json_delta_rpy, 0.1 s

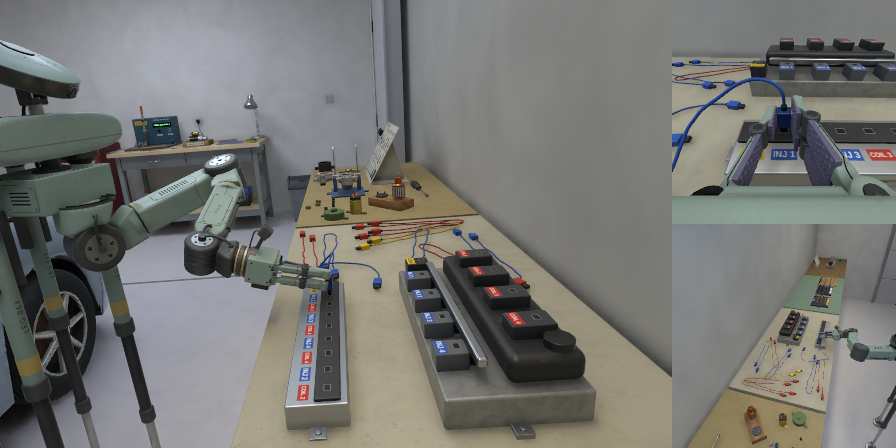R 772 21 88, 92 27 -28, 29 -96 1, 18. Base. Camera 1068 -760 447, -29 91 -29, 96 28 -8

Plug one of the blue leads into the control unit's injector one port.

{"arm": {"position": {"x": 0.1, "y": 0.6, "z": -5.1}, "rotation": {"roll": 0.1, "pitch": 0.5, "yaw": 0.3}, "grip": 0.00}}
